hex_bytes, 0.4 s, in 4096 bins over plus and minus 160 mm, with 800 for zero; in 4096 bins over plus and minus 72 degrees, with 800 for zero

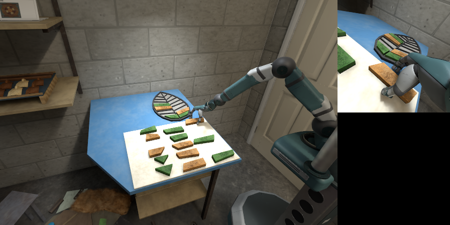R 194 682 963, -28 94 -18, -53 0 85, 63, tips 15 8 125, 21 85 125, 4 86 125. Base. Camera 711, 1 54 84, 100 -2 0

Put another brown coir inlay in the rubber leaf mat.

8008008007FA8007FE8BF801890800800758800800764800800800800
